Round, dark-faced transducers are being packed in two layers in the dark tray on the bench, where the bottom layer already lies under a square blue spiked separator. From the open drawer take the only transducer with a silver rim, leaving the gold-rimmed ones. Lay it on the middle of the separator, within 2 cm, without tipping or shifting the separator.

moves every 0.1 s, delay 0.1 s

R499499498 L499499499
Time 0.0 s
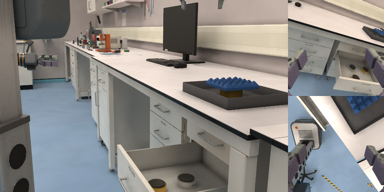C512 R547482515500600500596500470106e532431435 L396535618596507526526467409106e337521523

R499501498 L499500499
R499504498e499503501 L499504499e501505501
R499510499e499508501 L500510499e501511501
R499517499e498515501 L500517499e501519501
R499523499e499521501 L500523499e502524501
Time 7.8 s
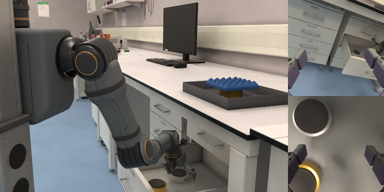C512 R540653557528589537580500439106e492586463 L396589618596507526526467410106e337575523

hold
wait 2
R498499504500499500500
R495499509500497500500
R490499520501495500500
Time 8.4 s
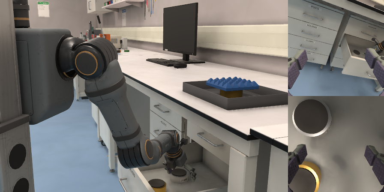C512 R540653558528589537580500440106e492585464 L396589618596507526526467409106e337575523

R487502529501493500500
R490506537502494499500
R495512539503495497500
R502516534
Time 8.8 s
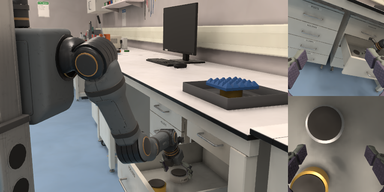C512 R537654568526588540584500445106e490584475 L396589618596507526527467410106e337575523

R506518527
R509516519
R508513513501500500463
R506508509
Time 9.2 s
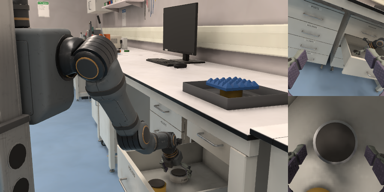C512 R539661577527587542585500447106e491578487 L396589618596507526527467410106e337575523

R504505506
R503502503
hold
hold
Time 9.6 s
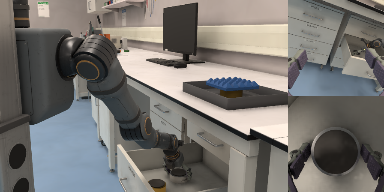C512 R540663579527587542585500447088e492575491 L396589618596507526527467410106e337575523

R500499499
hold
hold
R500494499
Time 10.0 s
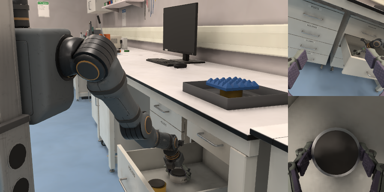C512 R540663580527587542585500447082e492575491 L396589618596507526526467409106e337575523

R499488499
R495478497500500498500
R490468494501501496500
R483461488501502495500
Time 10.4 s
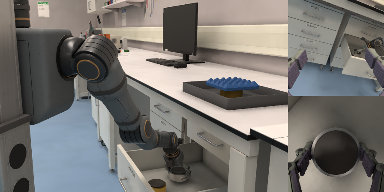C512 R539658579528586542585498447082e491579486 L396589618596507526526467410106e337575523

R478458483501503495500
R474454478501503496500
R472451474
R471447471500501500500
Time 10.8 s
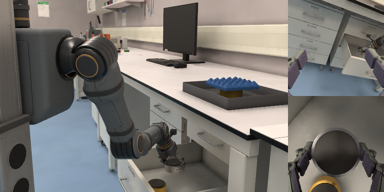C512 R531644572533585542583495444082e484586472 L396589618596507525526467409106e337575523

R471445469499500502500
R472443468499499504500
R473442467498497506500
R475441467498496508500
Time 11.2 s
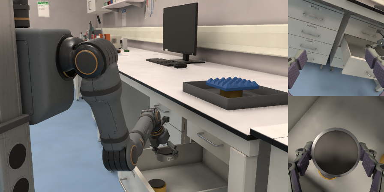C512 R521625562530586541583497445082e481589461 L396589618596507525526467409106e337575523

R476440467498496509500
R478440468498497509500
R479439468498497509500
R481438469498498508500
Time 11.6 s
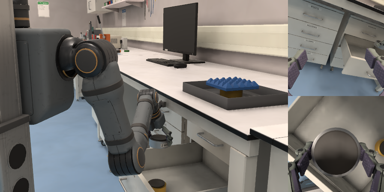C512 R514606551520589540585504448082e489588455 L396589618596507525526467409106e337575523

R483437469499499508500
R486436469499500507500
R488435469498501506500
R492434470498502505500
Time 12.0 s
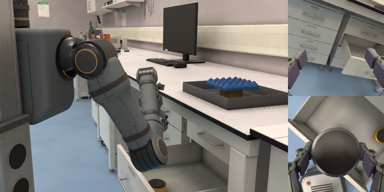C512 R509585541512591539585511448082e508579451 L396589618596507525526467409106e337575523

R496433471498504503500
R503433472497506501500
R510434474497507499500
R521436477498509498500
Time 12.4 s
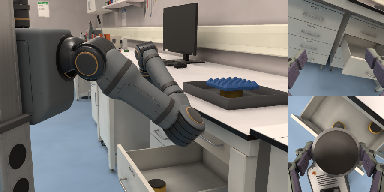C512 R508564532513592536582511443082e531555450 L396589618596507526526467409106e337575523

R531440481498510496500
R542446485498510495500e521389460
R549451491499509495500e507415469
R556457496500509494500e502448480
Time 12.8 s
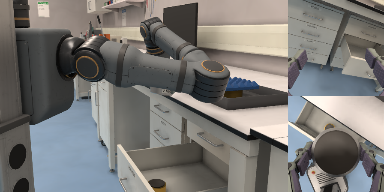C512 R521546527521593532576505435082e540521440 L396589618596507526526467409106e337575523

R560461499501509494500e499474490
R564468500501508494500e496469488
R566471500501508494500e490443481
R567474502501508494500
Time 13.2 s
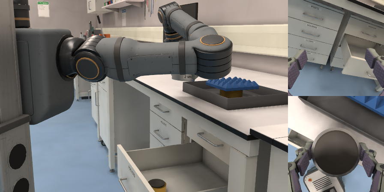C512 R541536528529591530570501428082e539509435 L396589618596507526526467410106e337575523

R567475504502507494500
R567478507503506495500
R566482510504505496500
R561488511504505496500
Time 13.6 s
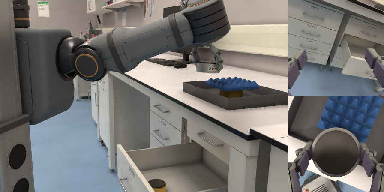C512 R564529530535589529564500423082e534489434 L396589618596507526527467410106e337575523

R552493512504504496500
R538497511
R524499509502501497500
R512499506
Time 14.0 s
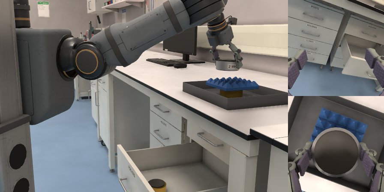C512 R579529535538587530562500421082e531481439 L396589618596507526527467410106e337575523

hold
R500498500
hold
hold
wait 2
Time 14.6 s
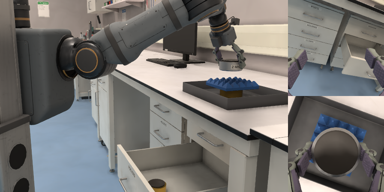C512 R580529536539587531562500421082e531480441 L396589618596507526527467410106e337575523

R497497497
hold
R497497497
hold
hold
